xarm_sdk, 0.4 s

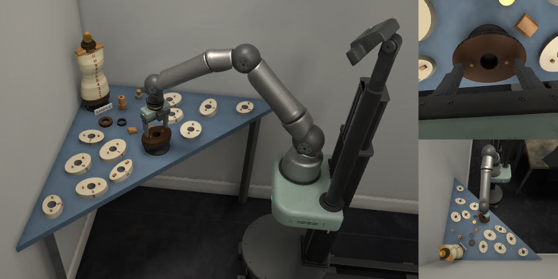R 619 -102 99, 0 0 -100, -71 -70 0, 81. Base. Camera 352 1249 1364, 3 -72 -69, -99 -9 6
arm.set_servo_cartesian([619.2, -102.4, 99.5, -180.0, -0.1, -45.2])
arm.set_gripper_position(628)
base.move(0.0, 0.0, 0.0)

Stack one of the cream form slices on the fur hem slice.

arm.set_servo_cartesian([691.3, -78.1, 103.7, -179.0, -3.8, -36.8])
base.move(-0.2, 0.0, 0.0)
